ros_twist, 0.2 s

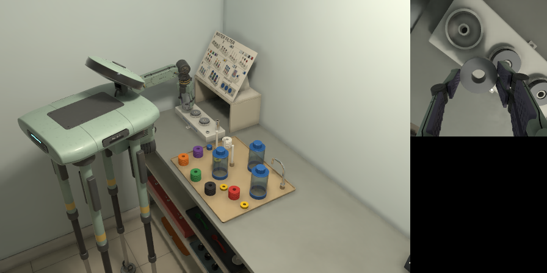R 716 207 123, 11 4 -99, 40 -92 1, 56. Base. Camera -608 -1247 1243, 59 57 -57, 70 -71 0

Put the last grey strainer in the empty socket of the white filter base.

twist: {linear: {x: 0.068, y: 0.110, z: -0.001}, angular: {x: -0.01, y: 0.00, z: 0.34}}
gripper: {position: 0.049}
cmd_vel: {linear: {x: 0.000, y: 0.000}, angular: {z: 0.00}}
